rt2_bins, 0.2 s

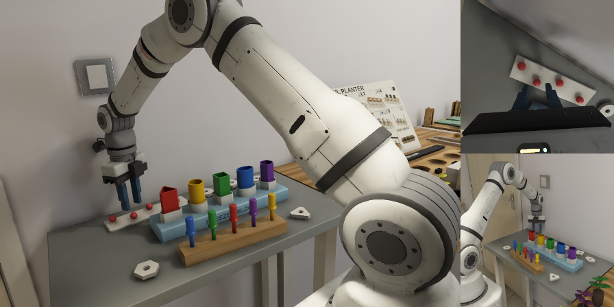R 661 149 56, 0 -1 -100, 51 -86 0, 33. Base. Camera -94 346 409, 79 -54 -31, -58 -81 -6

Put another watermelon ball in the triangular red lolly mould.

0 128 128 126 128 128 128 178 128 128 128
